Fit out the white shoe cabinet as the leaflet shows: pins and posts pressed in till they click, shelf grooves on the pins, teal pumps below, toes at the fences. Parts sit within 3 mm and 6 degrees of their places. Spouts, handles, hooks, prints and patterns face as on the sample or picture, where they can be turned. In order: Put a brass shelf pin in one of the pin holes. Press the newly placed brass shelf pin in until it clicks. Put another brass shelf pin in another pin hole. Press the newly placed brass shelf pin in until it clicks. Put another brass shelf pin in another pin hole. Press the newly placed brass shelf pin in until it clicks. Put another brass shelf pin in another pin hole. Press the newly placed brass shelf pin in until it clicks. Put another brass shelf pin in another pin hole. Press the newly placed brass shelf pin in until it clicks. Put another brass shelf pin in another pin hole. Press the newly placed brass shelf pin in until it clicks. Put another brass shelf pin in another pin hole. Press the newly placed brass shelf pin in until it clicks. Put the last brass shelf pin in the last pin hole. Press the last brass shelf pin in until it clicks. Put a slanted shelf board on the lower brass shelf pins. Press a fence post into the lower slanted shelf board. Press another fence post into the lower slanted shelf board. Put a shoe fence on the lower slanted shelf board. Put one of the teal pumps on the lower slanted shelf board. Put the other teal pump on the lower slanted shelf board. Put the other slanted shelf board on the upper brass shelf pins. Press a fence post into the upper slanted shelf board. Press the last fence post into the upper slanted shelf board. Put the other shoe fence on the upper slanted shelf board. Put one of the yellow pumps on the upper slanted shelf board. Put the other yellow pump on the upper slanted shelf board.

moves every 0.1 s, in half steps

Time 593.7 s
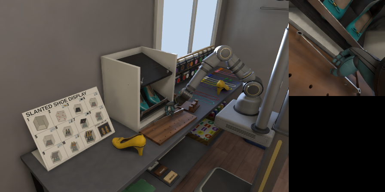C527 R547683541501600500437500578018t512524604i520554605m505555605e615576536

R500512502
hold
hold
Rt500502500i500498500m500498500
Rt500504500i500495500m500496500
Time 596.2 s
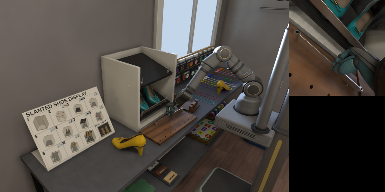C527 R547683541500600500437500578000t512532604i520543606m505545604e615576536

R500452500
R496432499502498501500
R491412496503496505500
R484390493506494507500
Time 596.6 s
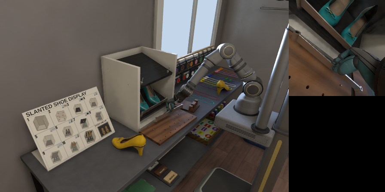C527 R546674541500600501437499577000t512532604i520543606m505545604e619572535

R478372493508492508500
R473360490509490510500
R470356486511490512500
R472354484511488512500
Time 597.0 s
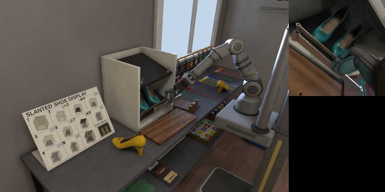C527 R542654539494600505433492574000t512532604i520543606m505545604e628565532

R474354484511488512500
R477352483511488510500
R480352484511490510500
R477352489510492508500
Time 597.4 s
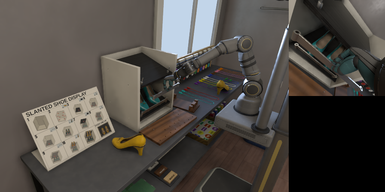C527 R538631537488599510430484569000t512532604i520543606m505545604e636560528

R472354496511492510500
R464360506511494510500
R459370516511494510500
R457388520510496508500
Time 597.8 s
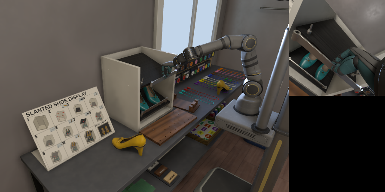C527 R533610537483597515428477566000t512532604i520543606m505545604e639559527

R460410522508496508500e477512516
R466438520506498507500
R472462519
R479484517503500503500m500495498
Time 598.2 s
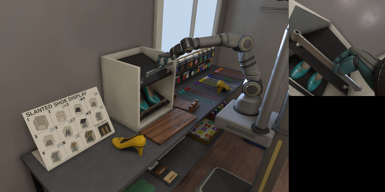C527 R527598539479596519428472564000t512532604i520543606m505545604e635561529

R486500511
hold
R497504505
hold
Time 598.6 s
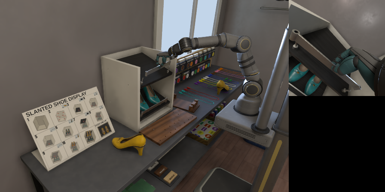C527 R525598541478596519428471563000t512533604i520543606m505545605e634561530

hold
hold
R500500502503502503500
R500502502503504505500
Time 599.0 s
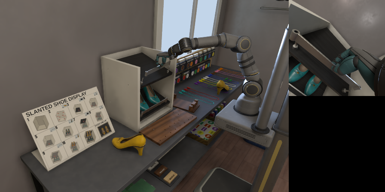C527 R525598541478596520429471563000t512533604i520543606m505545605e633561530

R500504500506508509500
R500504500509510510500
R500506500509510510500
R500506500511510510500
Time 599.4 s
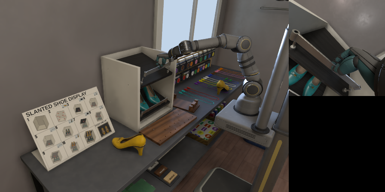C527 R524599541474594524433465565000t512533604i520543606m505545605e633561528

R500506502509510510500t503514495m500493497
R500508500509508510500
R500508502506506509500
R499508502
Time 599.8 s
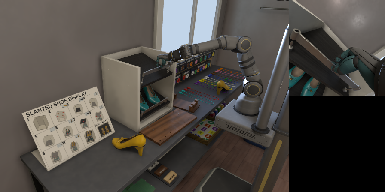C527 R524600541471591530438458566000t513532604i520543606m506545605e633561527

R499506504
hold
hold
hold
R502498501501500498500
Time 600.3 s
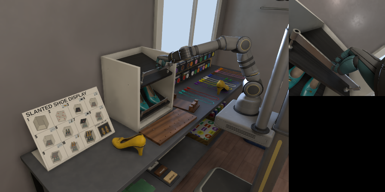C527 R524601541470590531439457566000t513532604i520543606m506545605e633561527

hold
R503502503
R501508504502500500500
R499514506
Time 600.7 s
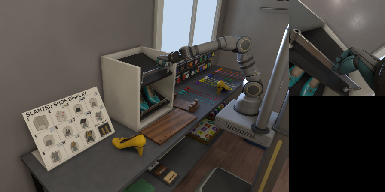C527 R524601541471590532438457566000t513532604i520543606m506545605e632562527

R497516505
R497522507
R496524507
R496528507
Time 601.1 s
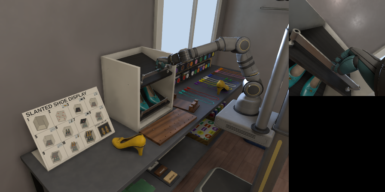C527 R523605542471590532438457566000t513532604i520543606m506545605e631562528

R494526508
R496522507
R497516507
R499510504
